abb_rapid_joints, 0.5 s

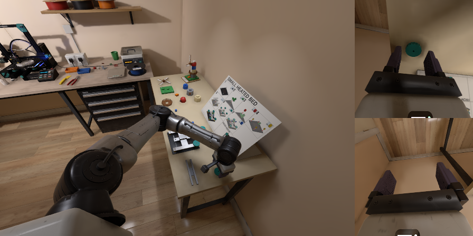R joints 69 38 -78 134 77 -101 92, 351 -121 937, 0 0 -100, -1 100 0, 94. L joints 51 55 -65 111 67 -90 49, 459 289 840, 0 0 -100, 3 100 0, 54. Torso joints 389. Base. Head 73 45. Camera 184 78 1461, 21 68 -70, 96 -29 0
T_ROB_R: MoveAbsJ [68.6,38.4,-77.8,133.8,76.8,-100.6,91.8], vmax, fine, tool0;
T_ROB_R: g_MoveTo 94.0;
T_ROB_L: MoveAbsJ [50.5,54.9,-64.8,111.2,66.8,-90.1,49.4], vmax, fine, tool0;
T_ROB_L: g_MoveTo 53.6;
Set_torso [388.8];
Set_base [0.0,0.0,0.0];
Set_head [72.9,44.7];

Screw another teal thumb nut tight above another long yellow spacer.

T_ROB_L: MoveAbsJ [50.1,54.6,-65.0,110.5,66.2,-89.5,49.1], vmax, fine, tool0;
Set_base [-0.1,0.1,0.0];
